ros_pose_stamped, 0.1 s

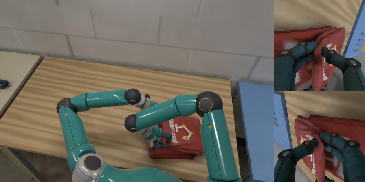R 348 -14 119, 19 -61 -77, -22 74 -64, 1, tips 0 -8 143, 12 8 144, -12 11 145. L 479 23 121, 19 -61 -77, 22 -74 64, 4, tips 0 9 143, 12 -11 145, -12 -12 145. Base. Camera -155 -6 1049, 63 16 -76, 24 -97 -1
right_pose: {position: {x: 0.3481, y: -0.0145, z: 0.1188}, orientation: {x: -0.136, y: 0.931, z: -0.335, w: 0.054}}
right_gripper: {position: 0.0011}
right_thumb: {thumb_x: 0.0000, thumb_y: -0.0085, thumb_z: 0.1429}
right_index: {index_x: 0.0115, index_y: 0.0080, index_z: 0.1441}
right_middle: {middle_x: -0.0115, middle_y: 0.0114, middle_z: 0.1449}
left_pose: {position: {x: 0.4794, y: 0.0231, z: 0.1207}, orientation: {x: 0.931, y: 0.138, z: 0.055, w: 0.334}}
left_gripper: {position: 0.0036}
left_thumb: {thumb_x: 0.0000, thumb_y: 0.0091, thumb_z: 0.1430}
left_index: {index_x: 0.0115, index_y: -0.0114, index_z: 0.1446}
left_middle: {middle_x: -0.0115, middle_y: -0.0117, middle_z: 0.1450}
base: {forward: 0.0000, left: 0.0000, turn_left: 0.000}

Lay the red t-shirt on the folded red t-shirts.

right_pose: {position: {x: 0.3429, y: 0.0001, z: 0.1069}, orientation: {x: -0.135, y: 0.927, z: -0.344, w: 0.056}}
right_gripper: {position: 0.0000}
right_thumb: {thumb_x: 0.0000, thumb_y: 0.0126, thumb_z: 0.1305}
right_index: {index_x: 0.0115, index_y: -0.0072, index_z: 0.1370}
right_middle: {middle_x: -0.0115, middle_y: -0.0068, middle_z: 0.1361}
left_pose: {position: {x: 0.4749, y: 0.0384, z: 0.1098}, orientation: {x: 0.928, y: 0.133, z: 0.055, w: 0.343}}
left_gripper: {position: 0.0000}
left_thumb: {thumb_x: 0.0000, thumb_y: -0.0121, thumb_z: 0.1307}
left_index: {index_x: 0.0115, index_y: 0.0058, index_z: 0.1368}
left_middle: {middle_x: -0.0115, middle_y: 0.0058, middle_z: 0.1366}
base: {forward: 0.0000, left: 0.0001, turn_left: 0.000}
